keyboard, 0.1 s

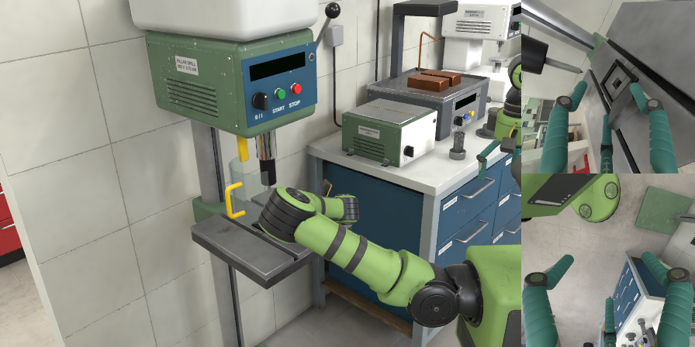R 496 477 903, 0 100 0, -100 0 6, 102. L 22 671 1136, -60 43 68, 79 46 40, 71. Camera 727, -3 43 90, 100 7 0

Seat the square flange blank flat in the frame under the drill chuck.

L> d1 r2 s1 i2 j1 x10
